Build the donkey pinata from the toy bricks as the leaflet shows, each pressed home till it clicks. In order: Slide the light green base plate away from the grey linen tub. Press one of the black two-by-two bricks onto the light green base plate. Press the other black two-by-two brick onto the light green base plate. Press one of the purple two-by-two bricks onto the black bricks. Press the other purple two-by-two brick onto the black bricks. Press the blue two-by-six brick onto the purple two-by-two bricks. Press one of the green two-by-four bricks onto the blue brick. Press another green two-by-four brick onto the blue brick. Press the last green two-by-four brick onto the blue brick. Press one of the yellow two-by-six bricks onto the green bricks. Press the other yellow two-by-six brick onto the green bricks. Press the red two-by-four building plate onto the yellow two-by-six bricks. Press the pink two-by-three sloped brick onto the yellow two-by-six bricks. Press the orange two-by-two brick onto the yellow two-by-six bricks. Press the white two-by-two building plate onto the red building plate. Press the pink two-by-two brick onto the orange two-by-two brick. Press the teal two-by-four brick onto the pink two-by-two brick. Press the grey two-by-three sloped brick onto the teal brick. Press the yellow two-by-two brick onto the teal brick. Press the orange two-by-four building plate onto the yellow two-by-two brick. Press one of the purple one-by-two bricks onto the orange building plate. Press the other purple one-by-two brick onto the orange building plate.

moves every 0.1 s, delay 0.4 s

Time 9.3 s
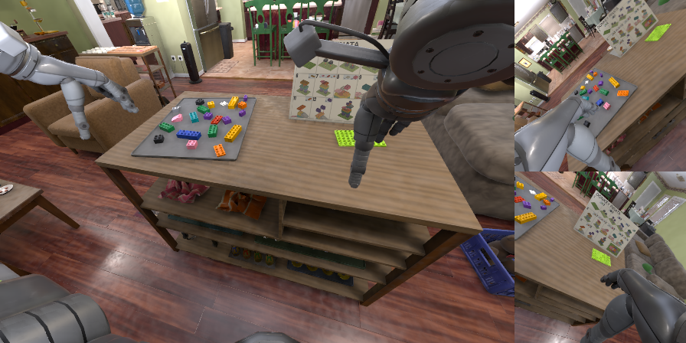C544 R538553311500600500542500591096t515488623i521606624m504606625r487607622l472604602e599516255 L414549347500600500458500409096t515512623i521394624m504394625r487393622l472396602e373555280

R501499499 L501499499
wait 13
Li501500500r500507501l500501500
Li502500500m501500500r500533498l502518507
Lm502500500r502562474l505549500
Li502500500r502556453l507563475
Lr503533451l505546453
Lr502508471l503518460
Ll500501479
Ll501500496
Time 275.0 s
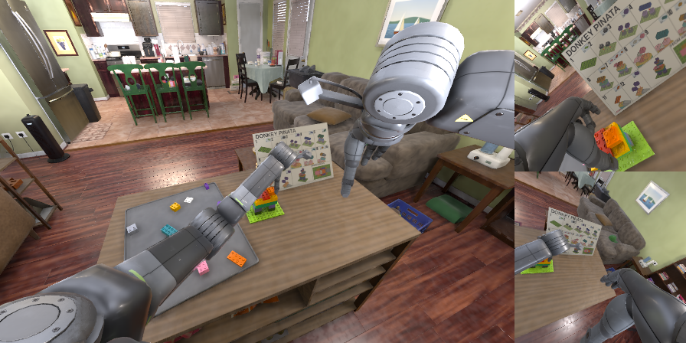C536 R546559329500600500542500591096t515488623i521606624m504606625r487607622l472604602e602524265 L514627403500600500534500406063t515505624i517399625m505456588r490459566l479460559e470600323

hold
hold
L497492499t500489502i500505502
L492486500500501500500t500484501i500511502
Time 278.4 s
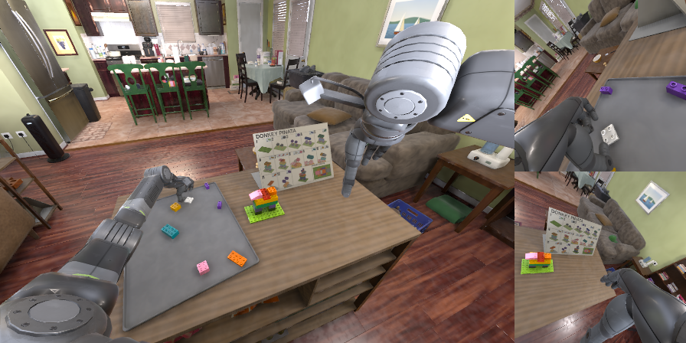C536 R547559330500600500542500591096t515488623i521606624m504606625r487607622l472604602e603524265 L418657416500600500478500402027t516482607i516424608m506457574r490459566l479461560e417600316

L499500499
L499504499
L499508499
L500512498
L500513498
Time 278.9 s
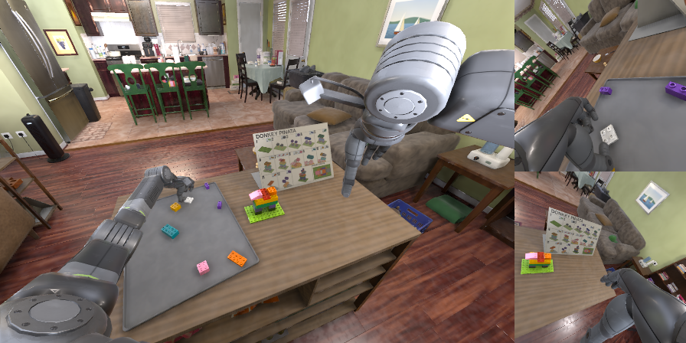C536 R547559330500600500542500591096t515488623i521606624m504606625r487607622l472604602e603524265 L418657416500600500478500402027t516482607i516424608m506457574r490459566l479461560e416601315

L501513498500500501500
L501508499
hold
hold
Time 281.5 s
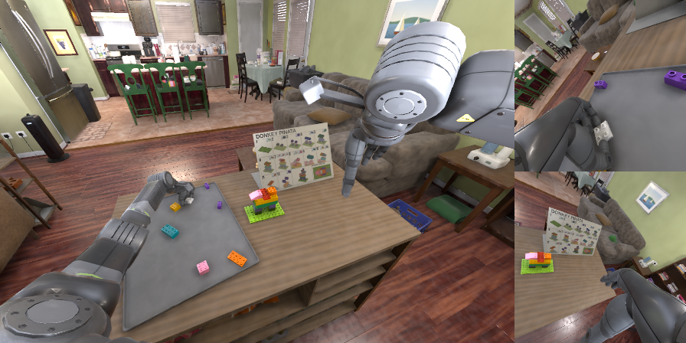C536 R547559330500600500543500591096t515488623i521606624m504606625r487607622l472604602e603524265 L418663416499600500478500402017t517478607i518436609m506457571r490459563l479461557e419601317

L551473489500490499500t499495496m500500497r500499497l500500498
L554479489500490500500
L556483489500490500500m500499497l500500498
L556483489500490500500
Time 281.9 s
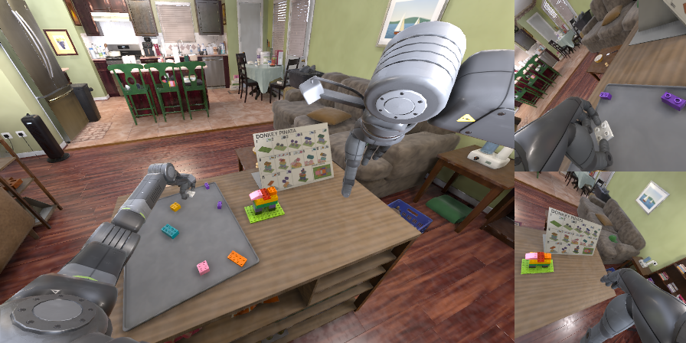C536 R547559330500600500542500591096t515488623i521606624m504606625r487607622l472604602e603524265 L424651415499600500482500402016t518477608i518436609m506456568r490460560l479460555e415602313

L556484489500489500500r499499499l500499499
L555484489500489500500
L555484489500489499500
L555484488500490499500
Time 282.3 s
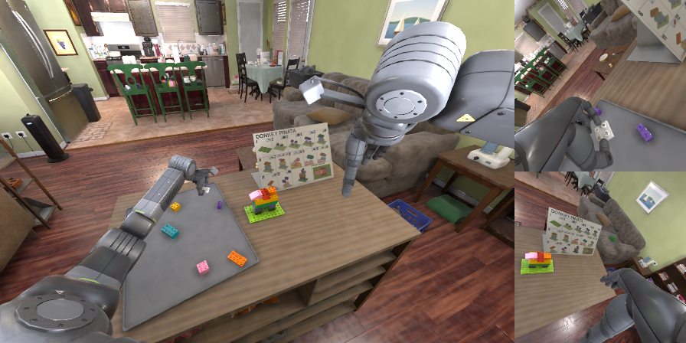C536 R547559330500600500542500591096t515488623i521606624m504606625r487607622l472604602e603524265 L444642411499600500495500400016t518477608i518436609m506456564r491459557l479460553e419606313

L555484489500490500500
L555484489500490500500
L556484489500490500500
L556486488500490500500
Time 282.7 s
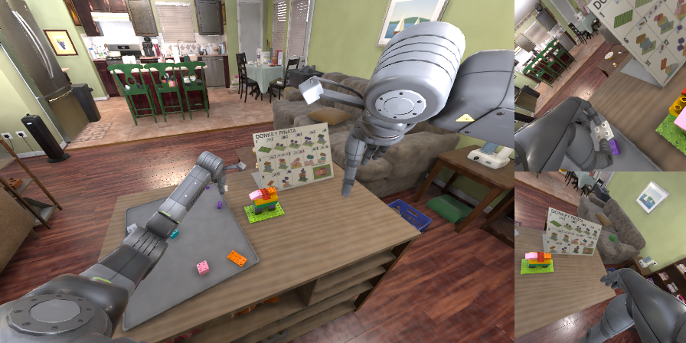C536 R547559330500600500543500591096t515488623i521606624m504606625r487607622l472604602e603524265 L465636407500600500510500401016t518477608i518436609m506455563r490458557l478459552e431609316

L553490489500491501500
L547496490500494500500
L533504493500497500500
L519510495
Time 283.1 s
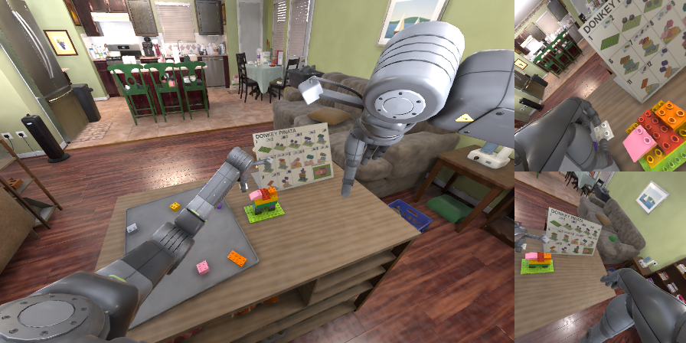C536 R546559330500600500543500591096t515488623i521606624m504606625r487607622l472604602e602524265 L486631404500600500524500403016t518477608i518436609m506455563r490458557l478459552e447609319

L506508498
Lt498495496i502512494r500499499l500499499
L499500499
hold
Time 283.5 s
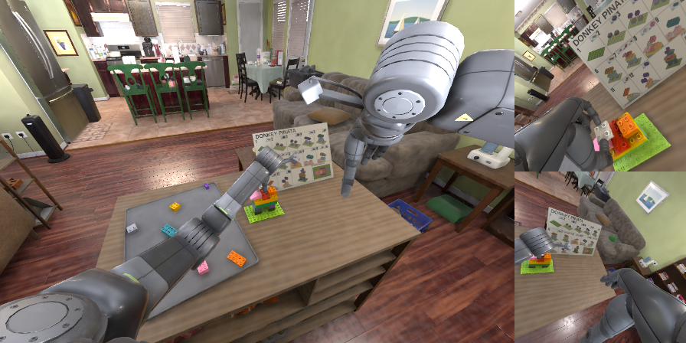C536 R546559330500600500543500591096t515488623i521606624m504606625r487607622l472604602e602523265 L504629400500600500532500405016t518477608i518436609m506455563r490458557l478459552e462607321

hold
L500498499
hold
hold
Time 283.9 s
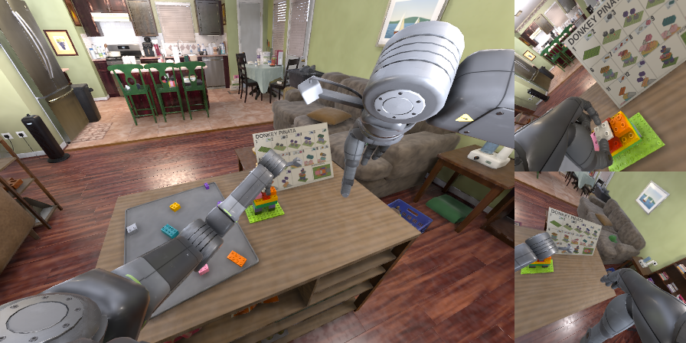C536 R546559329500600500542500591096t515488623i521606624m504606625r487607622l472604602e602523265 L506632400500600500533500405016t517477608i518436609m506455563r490457556l478458551e463607320

L499498499500499500500
hold
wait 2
L500501501
L500503503500499500500
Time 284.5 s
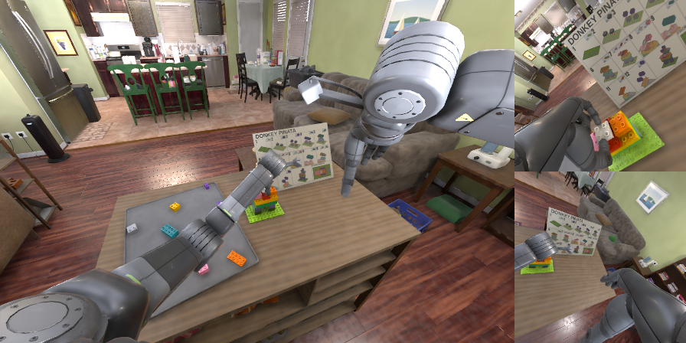C536 R546559330500600500543500591096t515488623i521606624m504606625r487607622l472604602e602524265 L506632400500600500533500406016t517477608i519436609m506455563r490457556l478458551e463607320

L500505502
L500504500500499500500e499498501
L500504499
L499503499
hold
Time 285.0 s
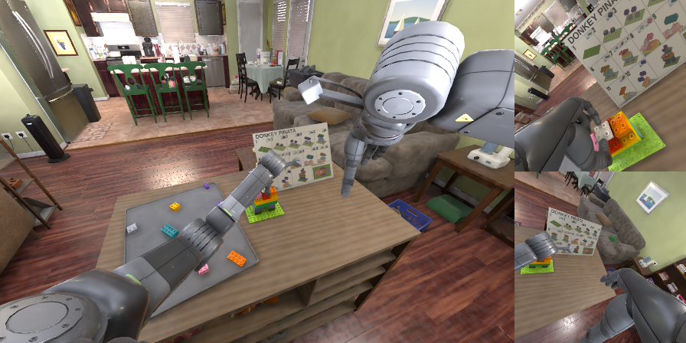C536 R546559330500600500543500591096t515488623i521606624m504606625r487607622l472604602e602524265 L506633401500600500534500406016t517477608i519436609m506455563r490457556l478458551e463607320

L498501498
L499502498
L499504498
L500504499
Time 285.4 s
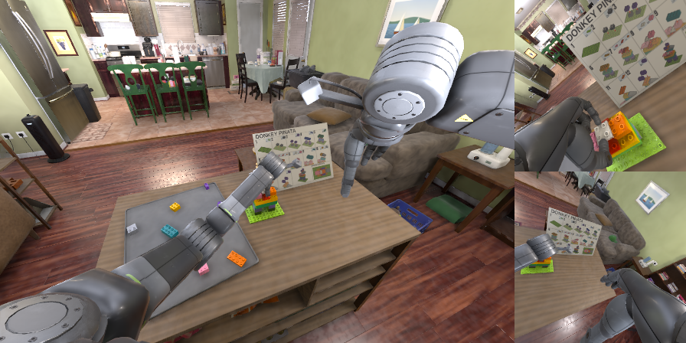C536 R546559330500600500542500591096t515488623i521606624m504606625r487607622l472604602e602524265 L506635401500600500535500406016t517477608i519436609m506455563r490457556l478458551e463607320

L500502499
L501501499
L500501499
hold
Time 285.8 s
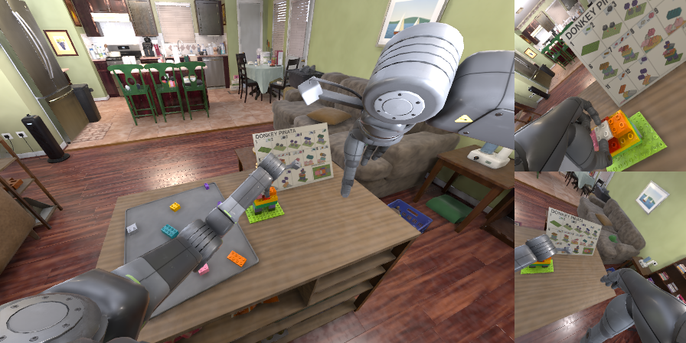C536 R546559330500600500542500591096t515488623i521606624m504606625r487607622l472604602e602524265 L506636401500600500535500406016t517477608i519436609m506455563r490457556l478458551e463607320

L500500499
hold
hold
L500502499t499489494i503518489m500500501r500500501l501501501
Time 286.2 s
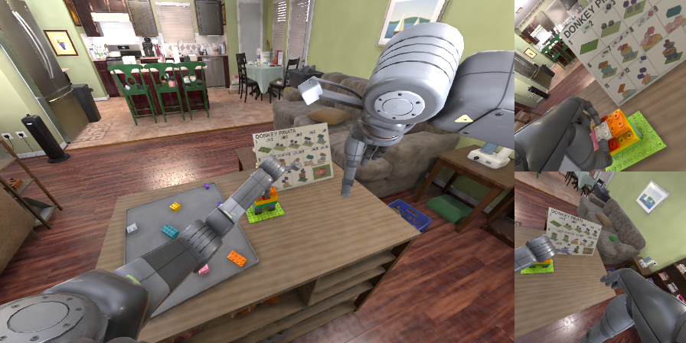C536 R546559330500600500543500591096t515488623i521606624m504606625r487607622l472604602e602524265 L506637401500600500535500406016t517477608i519436609m506455563r490457556l478458551e463608320

L500505499t500480490i504525483
L500507498t501477488i506527480
L499509498m500500499
L500510498i505527482r500500499l500500499
L500510498
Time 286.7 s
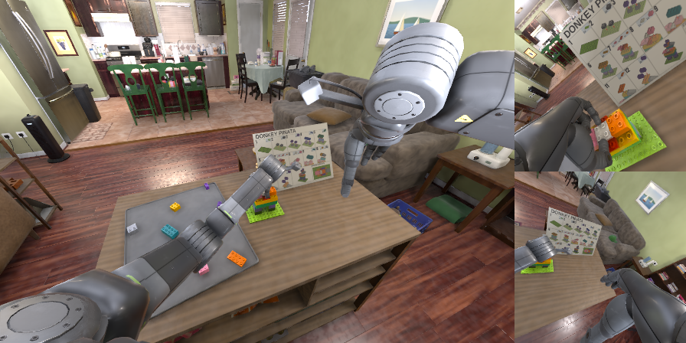C536 R546559330500600500542500591096t515488623i521606624m504606625r487607622l472604602e602524266 L506637401500600500535500406016t517477608i518436609m506455563r490457556l478458551e463608320

L499509499497500499500
L500509499494500498500
L499509499492500498500
L500509499493500498500
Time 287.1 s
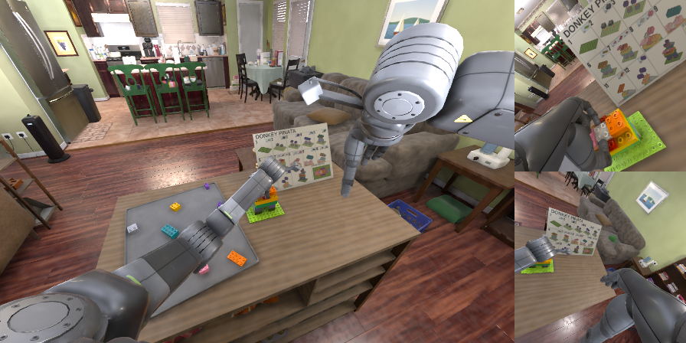C536 R546559330500600500542500591096t515488623i521606624m504606625r487607622l472604602e602524266 L506638402500600501535501406016t516477608i518436609m506455563r490457557l479459552e463608320

L500509499495500499500
L500509498
L500509497500500501500
L500509497503500502500t501476486i504526484m500499500
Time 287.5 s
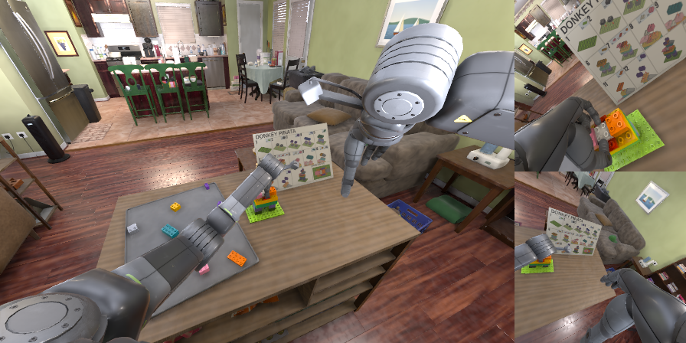C536 R546559330500600500543500591096t515488623i521606624m504606625r487607622l472604602e602524266 L506638402503600496535495406016t517477609i519436609m506456563r490457556l478459551e464606321

L500509497505500503500
L500508497505500503500
L500507497503500502500
L499505498
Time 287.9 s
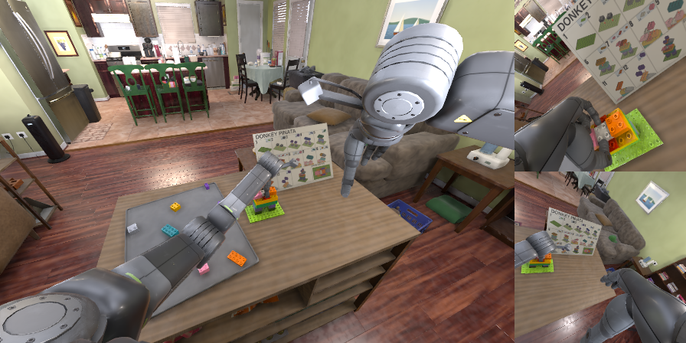C536 R546559330500600500542500591096t515488623i521606624m504606625r487607622l472604602e602524266 L506638402503600493535493407016t517477609i519436608m506456563r490457556l478459551e464606322

L499503498
L499501498
hold
Li505527481
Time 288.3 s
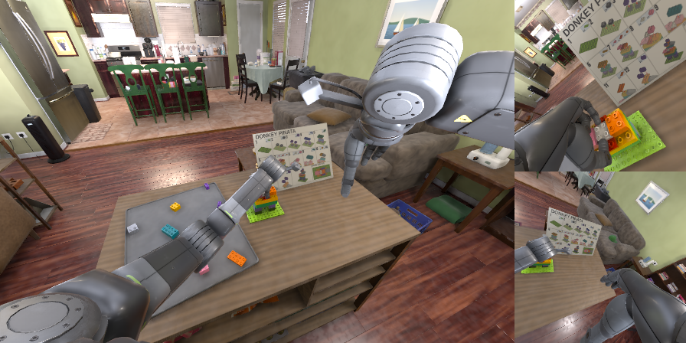C536 R546559330500600500542500591096t515488623i521606624m504606625r487607622l472604602e602524266 L506638402500600500535500406016t516476608i518435610m506455563r490457556l478459551e463608320

hold
hold
hold
hold
